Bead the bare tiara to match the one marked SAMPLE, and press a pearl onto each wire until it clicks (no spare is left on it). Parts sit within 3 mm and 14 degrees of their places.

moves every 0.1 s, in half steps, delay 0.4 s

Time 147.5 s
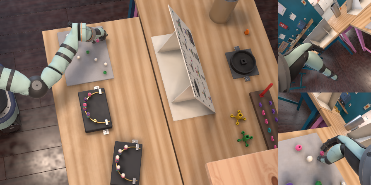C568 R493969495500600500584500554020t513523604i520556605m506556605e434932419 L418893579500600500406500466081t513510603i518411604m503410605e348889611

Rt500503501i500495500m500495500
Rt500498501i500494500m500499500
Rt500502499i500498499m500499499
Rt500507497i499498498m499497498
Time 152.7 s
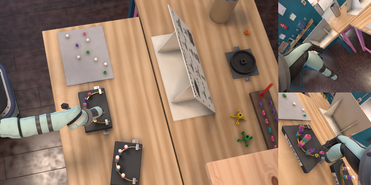C568 R493953396500600500584500554007t513528604i520548605m506548605e402911371 L418893579500600500406500466081t513510603i518411604m503410605e348889611

R496510501t501506498i499496498m500497499
R496504501t500502500i500499500m500499500
R496500501t500499500i500501500m500501500
Rt500499500i500501500m500501500
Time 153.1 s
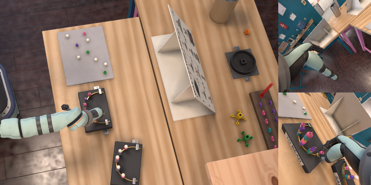C568 R493956396500600500584500554007t513528604i520548605m506548605e402912371 L418893579500600500406500466081t513510603i518411604m503410605e348889611

Rt500498500i500502500m500502500
Rt500497500i500502500m500503500
Rt500495500i500507500m500507500
Rm500507499
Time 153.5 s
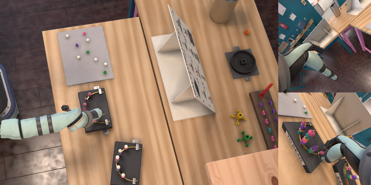C568 R493957396500600500584500554010t513527604i520549606m506549606e402913371 L418893579500600500406500466081t513510603i518411604m503410605e348889611

Rt500498501m500505500
R498494501
R498482501
R497464503
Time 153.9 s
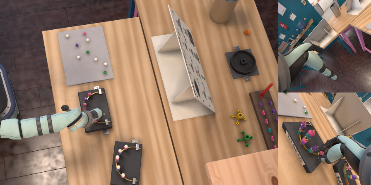C568 R493957396500600500584500554019t512523604i520555605m506555605e402913371 L418893579500600500406500466081t513510603i518411604m503410605e348889611

R498442514500502500500
R500428529500508500500
R505440559500518500500
R508462587500526500500
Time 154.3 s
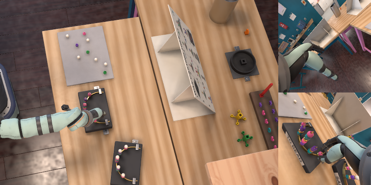C568 R493954396500600500584500554022t512522605i520557606m506557605e402911371 L418893578500600500406500466081t513510603i518411604m503410605e348889611

R510484602501528498500
R511502606501530498500
R511514606502532499500
R511520604502530499500
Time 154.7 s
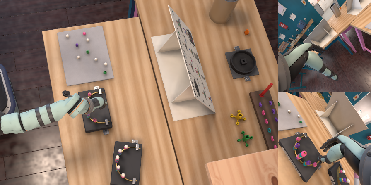C568 R495942409499600500590501543022t512522605i520557606m506557605e406909374 L418893579500600500406500465081t513510603i518411604m503410605e348889611

R510526602500530500500
R510530602500530500500
R510534600501530498500
R510538596501528498500
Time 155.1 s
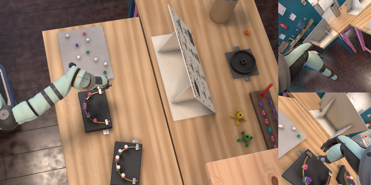C568 R498945432500600500598500521022t512522605i520557606m506557605e416914383 L418893579500600500406500465081t513510603i518411604m503410605e348889611

R506538585501524498500
R505536568501520498500
R503528544500514500500
R502520525
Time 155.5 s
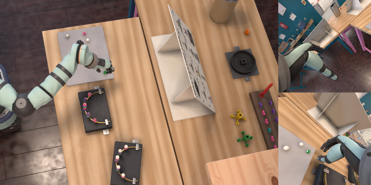C568 R501954454500600500600500498022t512522605i520557606m506557605e428920399 L418893579500600500406500465081t513510603i518411604m503410605e348889611

R499510510501502498500
hold
hold
hold
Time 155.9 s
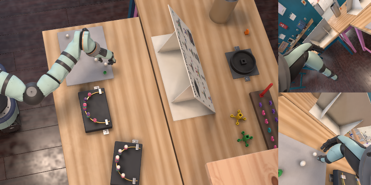C568 R502961465500600500599500488022t512522605i520557606m506557605e432924409 L418893579500600500406500466081t513510603i518411604m503410605e348889611

hold
hold
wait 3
R499508498
R499520498e499506502
